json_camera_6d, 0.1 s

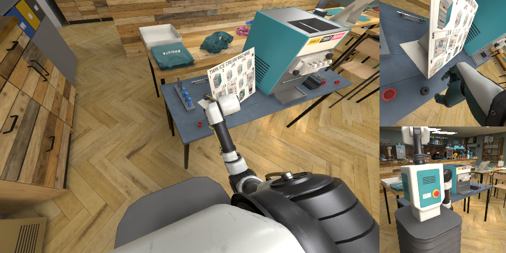R 182 -57 700, -4 55 83, 50 -71 50, 25, tips 15 19 124, 15 75 126, 7 43 74, -9 40 65, -21 39 59. Base. Head -20 52. Camera 1364, 3 -55 -83
{"arm": {"position": [0.182, -0.057, 0.700], "rotation": [-0.865, -0.434, 0.250, 0.500, -0.710, 0.496], "gripper": 0.025, "thumb": [0.015, 0.019, 0.124], "index": [0.015, 0.075, 0.126], "middle": [0.007, 0.043, 0.074], "ring": [-0.009, 0.040, 0.065], "little": [-0.021, 0.039, 0.059]}, "base": [0.000, 0.000, 0.000], "head": [-0.349, 0.902]}

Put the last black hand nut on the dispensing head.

{"arm": {"position": [0.182, -0.057, 0.699], "rotation": [-0.865, -0.436, 0.248, 0.500, -0.711, 0.495], "gripper": 0.024, "thumb": [0.015, 0.020, 0.124], "index": [0.015, 0.075, 0.126], "middle": [0.006, 0.043, 0.073], "ring": [-0.009, 0.040, 0.065], "little": [-0.021, 0.039, 0.059]}, "base": [-0.004, 0.016, 0.030], "head": [-0.350, 0.902]}
